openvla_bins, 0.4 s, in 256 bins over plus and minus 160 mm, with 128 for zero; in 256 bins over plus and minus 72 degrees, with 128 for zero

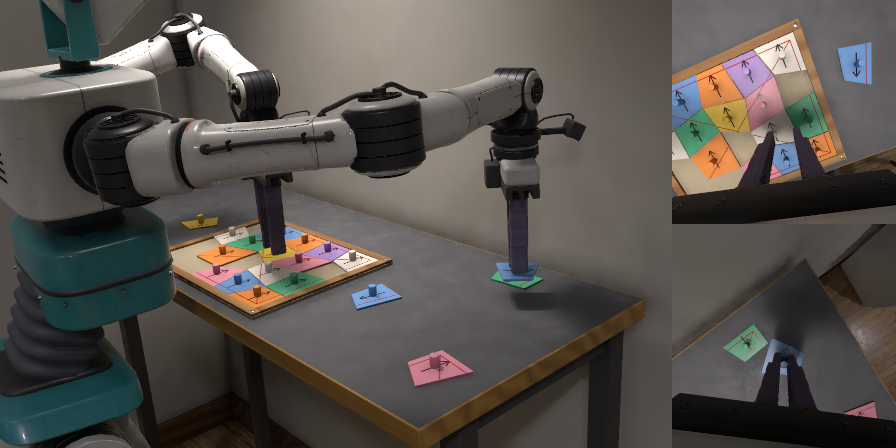R 273 57 1159, 10 94 32, -9 33 -94, 12. L -105 33 1305, 9 94 32, 42 26 -87, 32. Base. Camera 515, -8 -94 -33

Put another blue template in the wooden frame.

48 118 167 126 99 118 1 83 111 184 128 130 129 63 128 128 128
